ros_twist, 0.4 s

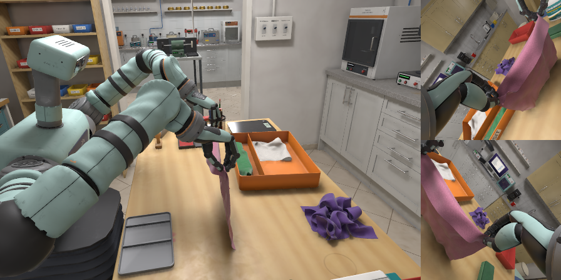R 518 -269 1144, 15 0 -99, 97 17 15, 0, tips 12 34 103, 17 45 104, 4 46 104. L 520 -36 1144, 15 0 -99, -92 38 -14, 0, tips 13 -33 104, 18 -44 105, 3 -45 105. Base. Camera 431 -789 1448, 11 90 -41, 99 -13 -3

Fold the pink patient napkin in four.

right_twist: {linear: {x: 0.003, y: -0.001, z: 0.088}, angular: {x: 0.00, y: 0.00, z: 0.00}}
right_gripper: {position: 0.000}
right_thumb: {thumb_x: 0.000, thumb_y: 0.000, thumb_z: 0.000}
right_index: {index_x: 0.000, index_y: 0.000, index_z: 0.000}
right_middle: {middle_x: 0.000, middle_y: 0.000, middle_z: 0.000}
left_twist: {linear: {x: 0.002, y: 0.002, z: 0.089}, angular: {x: 0.00, y: 0.00, z: 0.00}}
left_gripper: {position: 0.000}
left_thumb: {thumb_x: 0.000, thumb_y: 0.000, thumb_z: 0.000}
left_index: {index_x: 0.000, index_y: 0.000, index_z: 0.000}
left_middle: {middle_x: 0.000, middle_y: 0.000, middle_z: 0.000}
cmd_vel: {linear: {x: 0.000, y: 0.000}, angular: {z: 0.000}}
